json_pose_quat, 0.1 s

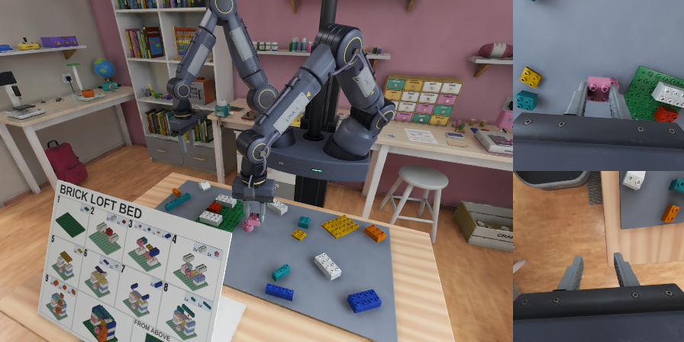R 260 -441 130, 0 0 -100, 100 -1 0, 45. L 484 -59 72, 0 1 -100, 20 -98 -1, 30. Base. Camera 993 162 557, -79 -33 -51, -39 92 0
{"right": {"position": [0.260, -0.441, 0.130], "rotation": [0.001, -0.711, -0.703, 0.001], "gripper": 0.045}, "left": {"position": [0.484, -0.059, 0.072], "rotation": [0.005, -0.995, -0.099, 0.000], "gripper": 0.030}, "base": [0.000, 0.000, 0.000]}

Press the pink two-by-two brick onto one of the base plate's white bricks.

{"left": {"position": [0.489, -0.121, 0.075], "rotation": [-0.001, -0.999, -0.047, -0.002], "gripper": 0.000}}
